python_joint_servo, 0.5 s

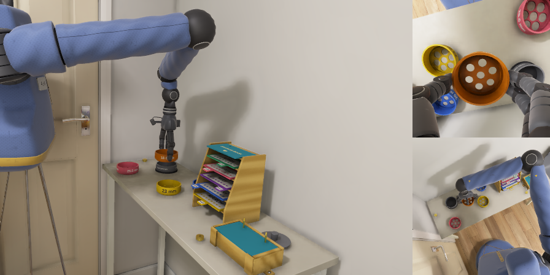R joints 104 0 -110 101 -68 11 101, 629 204 135, -2 -1 -100, 1 100 -1, 97, tips 0 -62 177, 15 58 178, -15 56 178. Torso joints 697. Base. Camera 330 -1269 541, 30 93 -21, 95 -30 7
arm.servo_j([1.818, -0.007, -1.924, 1.757, -1.183, 0.191, 1.764])
arm.gripper.move(0.097)
arm.move_thumb(0.000, -0.062, 0.177)
arm.move_index(0.015, 0.058, 0.178)
arm.move_middle(-0.015, 0.056, 0.178)
torso.move(0.697)
base.move(0.000, 0.000, 0.000)

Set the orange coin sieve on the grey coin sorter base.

arm.servo_j([1.785, -0.215, -1.932, 1.469, -1.186, 0.253, 1.704])
arm.gripper.move(0.082)
arm.move_thumb(0.000, -0.046, 0.177)
arm.move_index(0.015, 0.044, 0.178)
arm.move_middle(-0.015, 0.043, 0.178)
torso.move(0.698)
